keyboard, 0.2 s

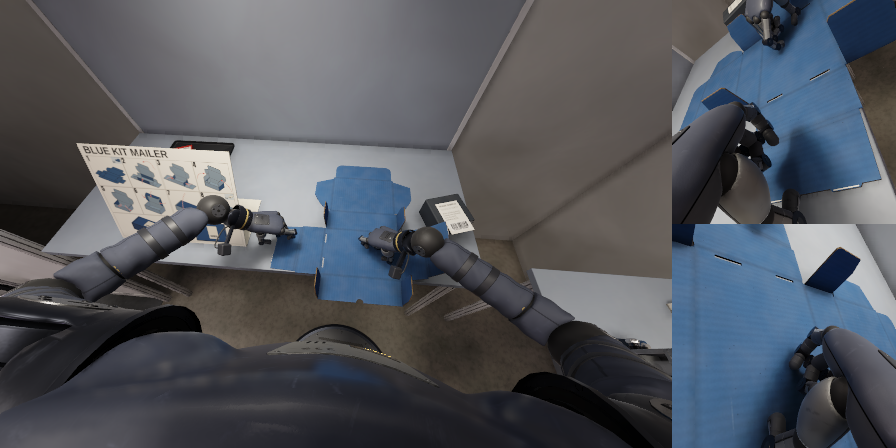R 126 670 293, 0 100 0, -77 0 63, 31, tips 16 15 107, 16 78 108, 6 43 75, -10 40 66, -21 40 60. L -177 637 322, 8 100 2, -98 9 -18, 31, tips 16 -15 107, 16 -79 107, 6 -43 74, -10 -40 66, -21 -39 60. Base. Camera 670, 0 86 52, 100 0 0

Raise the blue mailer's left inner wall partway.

L> a4 f8 w2 x1
